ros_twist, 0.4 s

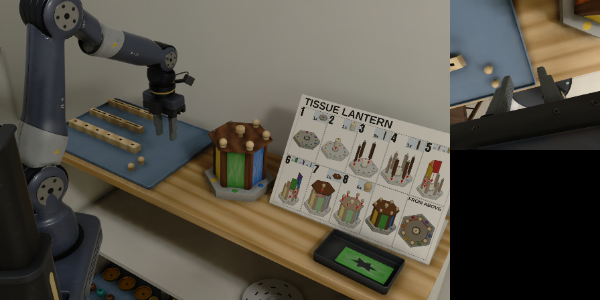R 363 -265 140, 0 -1 -100, -60 -80 1, 39. Base. Camera -862 -384 842, 85 -3 -53, -3 -100 1

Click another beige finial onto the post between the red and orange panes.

twist: {linear: {x: 0.095, y: 0.152, z: -0.147}, angular: {x: 0.02, y: 0.00, z: 0.02}}
gripper: {position: 0.039}
cmd_vel: {linear: {x: 0.000, y: 0.000}, angular: {z: 0.000}}
